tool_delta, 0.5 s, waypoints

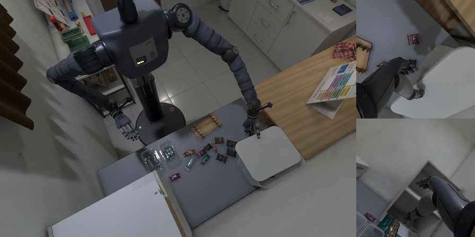R -264 938 329, 45 62 -64, 43 -78 -45, 96, tips 15 -12 123, 21 106 124, 4 106 125, -13 107 122, -28 104 102. L 446 1096 365, 20 38 -90, 9 -92 -37, 58, tips 15 -10 124, 24 -84 126, 6 -83 125, -10 -40 66, -21 -39 60. Base. Camera 1274, -3 91 41, 100 3 0

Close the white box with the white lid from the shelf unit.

R500500501t500500500i500500500r500500500 L503508501484500499469t502474496i499513499m500513498r500500497l501500497 B500500500
